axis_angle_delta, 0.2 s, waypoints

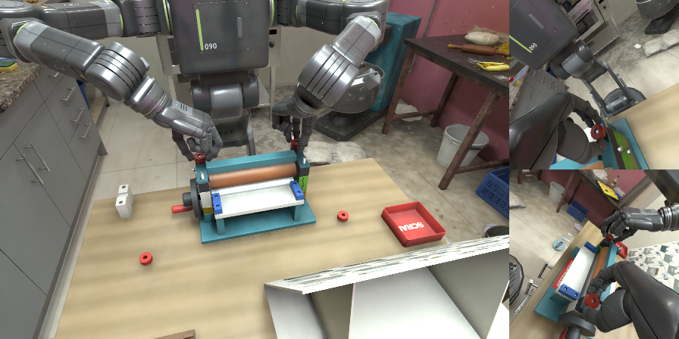R 458 -125 1059, 0 0 -100, 6 100 0, 20, tips 15 30 124, 23 64 125, 7 66 125, -10 40 65, -22 39 59. L 464 96 1060, -1 0 -100, 100 9 -1, 24, tips 15 -27 124, 24 -65 126, 6 -68 125, -10 -40 66, -21 -39 59. Base. Camera 966 -115 1429, -75 17 -64, 23 97 -1

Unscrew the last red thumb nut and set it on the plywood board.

right position: 0.2 0.0 0.0; rotation: 0.01 0.01 1.00 6.3; gripper: 0.4; thumb: 0.1 1.2 -0.4; index: 0.0 -0.6 -0.2; middle: 0.0 -0.7 -0.3; ring: 0.0 0.0 -0.3; little: 0.1 0.0 -0.3
left position: 0.1 0.1 -0.1; rotation: 0.04 -0.06 1.00 6.6; gripper: 0.6; thumb: 0.2 -1.5 -0.5; index: -0.1 0.5 -0.3; middle: 0.0 0.8 -0.3; ring: 0.0 0.0 -0.3; little: 0.0 0.0 -0.2
base: 0.1 0.0 -0.1
